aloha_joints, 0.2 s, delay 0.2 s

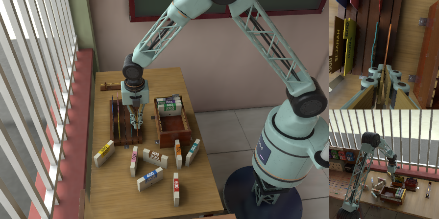R joints 10 38 106 0 36 80, 771 -124 108, 0 0 -100, -100 -1 0, 1. Torso joints 91. Base. Camera 798 876 1156, -12 -71 -69, -99 14 2
[0.168, 0.670, 1.845, 0.008, 0.626, 1.391, 0.00, 0.091, 0.000, 0.000, 0.000]

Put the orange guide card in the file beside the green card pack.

[0.169, 0.617, 1.824, 0.007, 0.699, 1.391, 0.00, 0.091, 0.000, 0.000, 0.000]
